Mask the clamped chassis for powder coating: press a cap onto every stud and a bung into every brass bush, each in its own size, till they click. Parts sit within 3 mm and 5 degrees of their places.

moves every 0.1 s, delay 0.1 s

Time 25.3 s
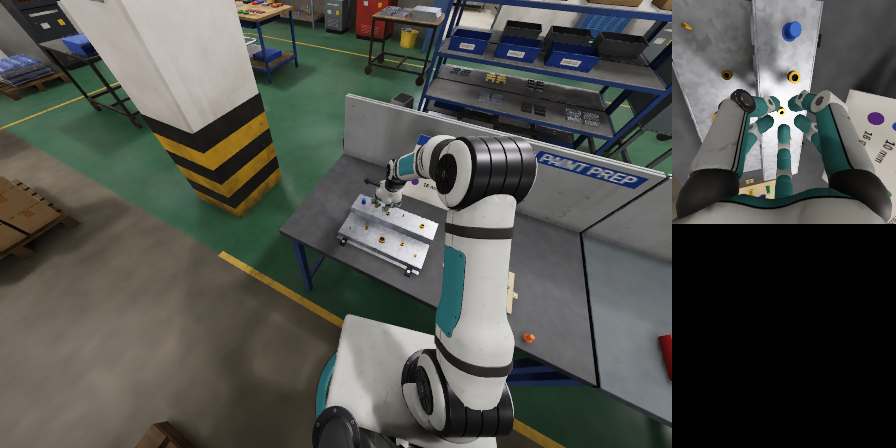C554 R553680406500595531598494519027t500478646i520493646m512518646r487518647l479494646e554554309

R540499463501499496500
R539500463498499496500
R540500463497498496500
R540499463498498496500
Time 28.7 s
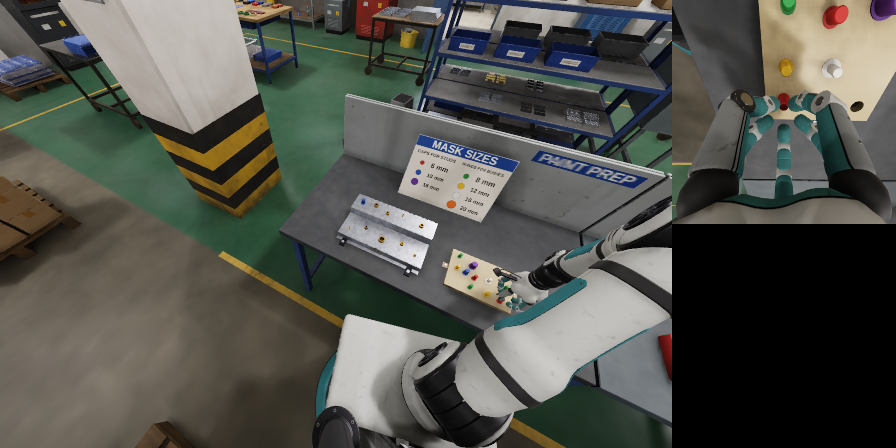C554 R654701316500600500599500516028t500478646i520493646m513518646r487518647l479494647e605555283

R499499499
hold
R500500499t500501500m500499500r501499500l501500500
R499505499t500502499i498501499m499498499r502498499l503500499
R499511499t500504498i494502497m496495497r504494497l506502497
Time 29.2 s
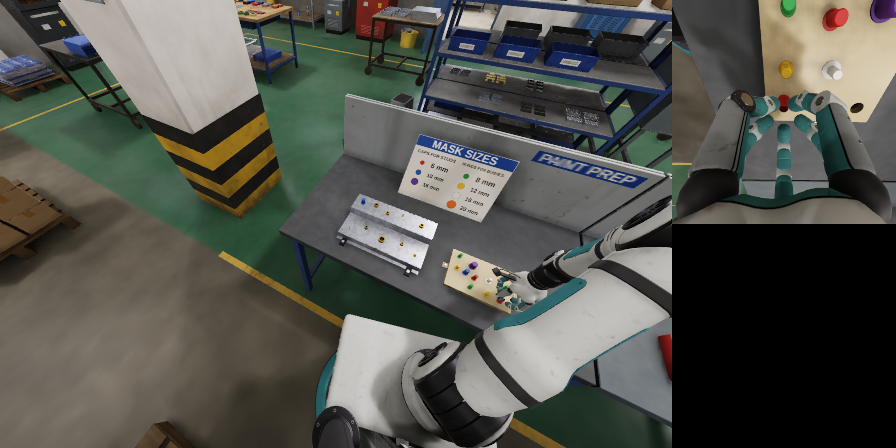C554 R653702316500600500599500516027t500479646i520493646m513517646r487518647l479494646e605555283

R499514499t500502500i499501500m499499500r501498500l502500500
R499512499t500499500
R499509499t500502499i498501499m498498499r502497499l503501499
R499505500t500501501i500500501m500500501r501499501l500500501
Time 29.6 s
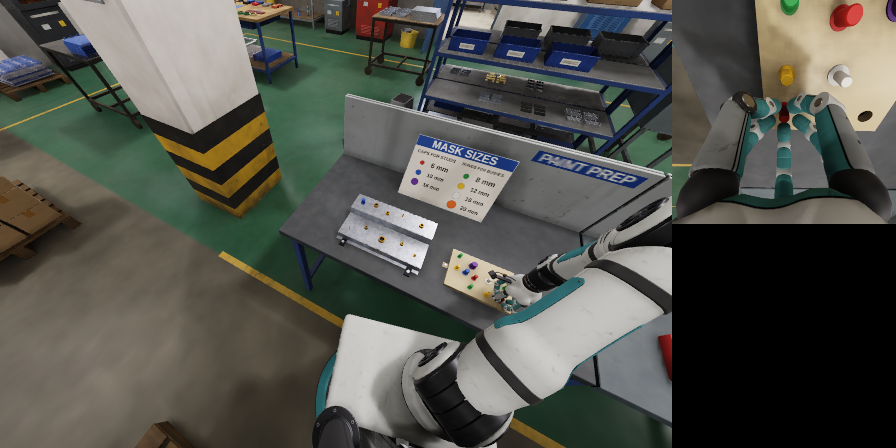C554 R653708316500600500599500516022t500480646i518494646m511516646r489515646l482494646e607559285

Rt500502501i498500501m498498501r502497501l503501501
R499500499t500502501m499498501r502498501
Rt500504500i496501500m498496500r503496500l504502500
Rt500504500i496501500m497496500r503495500l505502500
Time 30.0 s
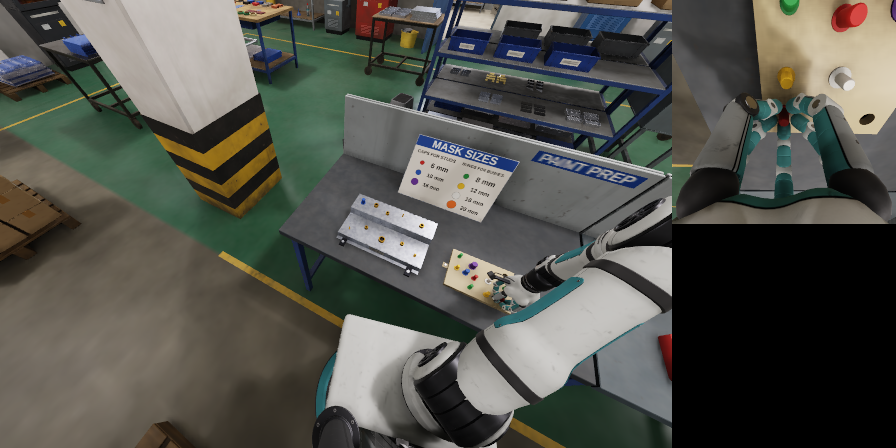C554 R653709316500600500599500516016t500483646i517495646m510513646r491512647l485495647e608560285

Rt500504500i496501500m497496500r503496500l505502500
R500498499t500504500i496501500m497496500r504495500l505502500
R499492499t500499500i500501500r501499499l506502499
R499485500t500501499i498501499m498498499r502497498l503501498
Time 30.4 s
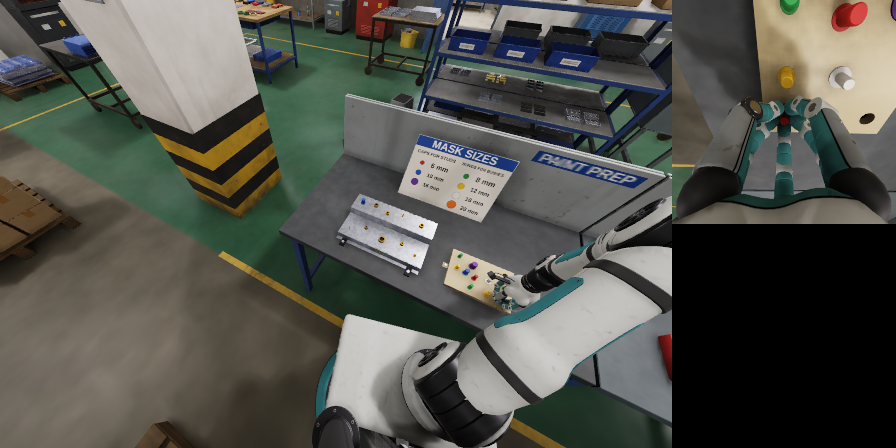C554 R653708316500600500599500516009t500486647i514495647m508510648r493510649l488496648e607559285

R494473502501499498500t500505498i493502497m495494496r505493495l507502496
R488464505503499496500t500507497i491503495m494493495r506490494l508503495
R476462511506498492500r506491494
R465468517508496489500m495493495l508503495
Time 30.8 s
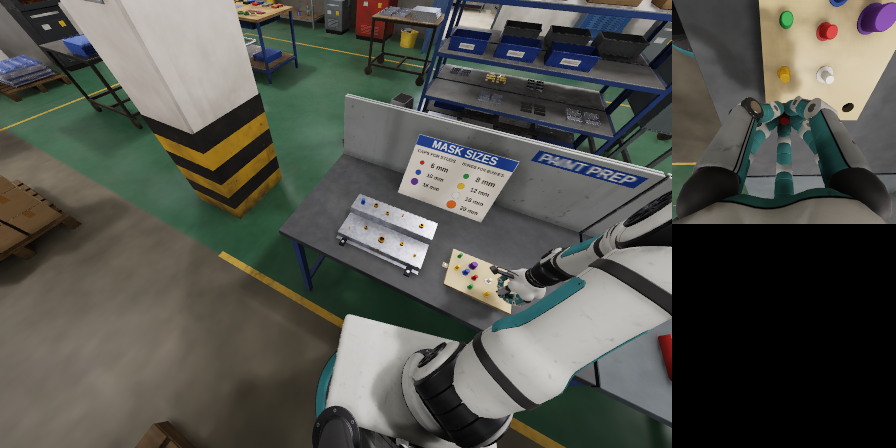C554 R650696318505600504598495517008t500487647i513496647m507509647r494509648l489496647e601552282

R457477522509495490500
R454487524510495492500
R454494525508495495500
R454498526505496499500
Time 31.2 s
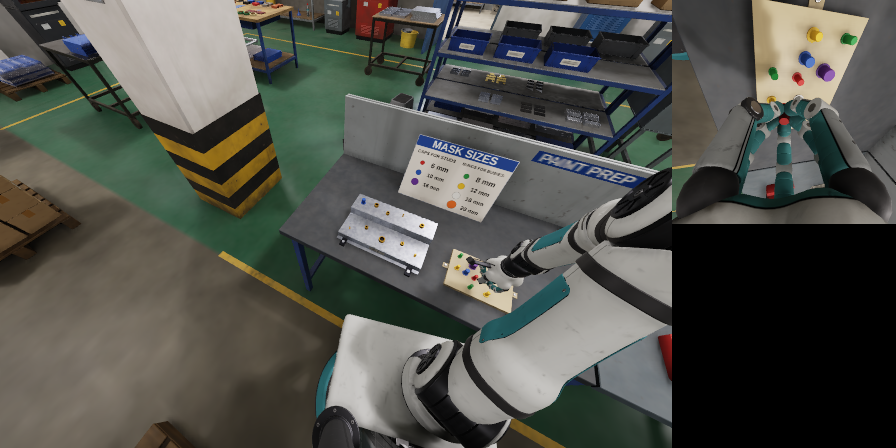C554 R632688328518597518595478522007t500487647i513496647m507509647r494509647l489496647e585541278

R453499527502496502500
R453499527502497503500
R453500527502497504500
R453500526502498504500
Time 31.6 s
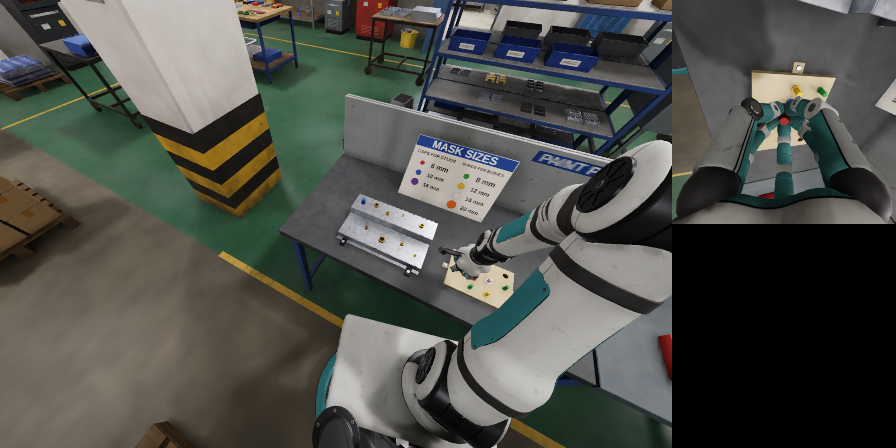C554 R612687339515596522594479527007t500487647i513496647m507509647r494509647l489496647e576539281

R453500526502499504500
R453500527502499504500
R453500527502499504500
R453499527503499504500
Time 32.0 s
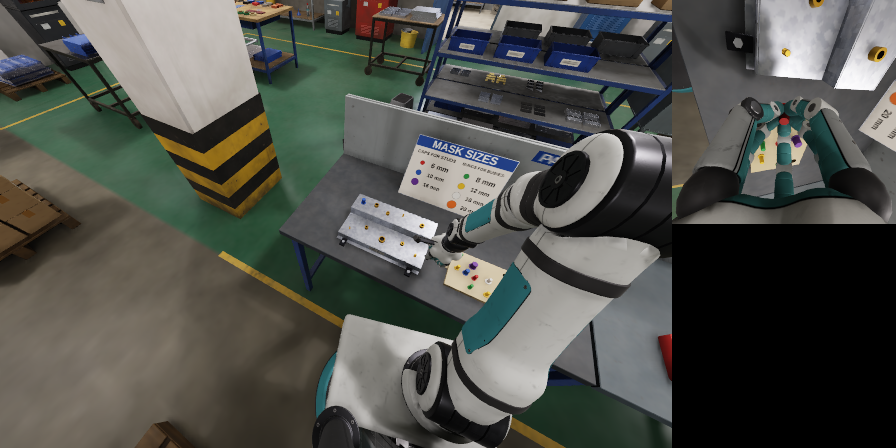C554 R592688351510596525594483528007t500487647i513496647m507509647r494509647l489496647e568539286

R453499526503500504500
R453500526503500504500
R453500527503500505500
R453500527503500505500
